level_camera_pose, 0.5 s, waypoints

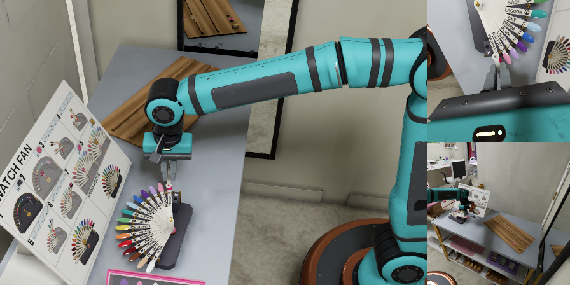R -82 870 864, 0 100 1, -100 0 0, 8. Camera 1729, 2 66 75, 100 -3 0
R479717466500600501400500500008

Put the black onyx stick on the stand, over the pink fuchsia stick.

R483720445500600500400500509000
